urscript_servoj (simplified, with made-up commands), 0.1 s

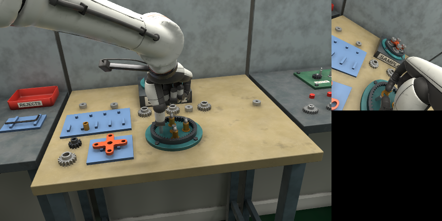R joints 35 10 105 21 39 -59, 605 -276 904, 4 -1 -100, 99 -13 4, 5, tips 24 48 155, 25 84 157, 9 64 89, -14 61 79, -31 60 72. Torso joints 363. Base. Camera -70 -291 1289, 88 1 -47, -2 -100 -6
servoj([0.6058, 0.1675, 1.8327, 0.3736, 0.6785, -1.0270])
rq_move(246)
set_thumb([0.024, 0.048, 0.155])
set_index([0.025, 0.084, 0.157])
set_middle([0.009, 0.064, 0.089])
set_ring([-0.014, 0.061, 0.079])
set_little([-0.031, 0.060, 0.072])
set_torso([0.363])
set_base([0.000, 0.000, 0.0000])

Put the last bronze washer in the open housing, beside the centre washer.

servoj([0.6062, 0.1683, 1.8331, 0.3769, 0.6803, -1.0280])
rq_move(255)
set_thumb([0.024, 0.051, 0.154])
set_index([0.026, 0.081, 0.155])
set_ring([-0.015, 0.061, 0.079])
set_little([-0.031, 0.059, 0.073])
set_base([0.000, 0.000, -0.0001])
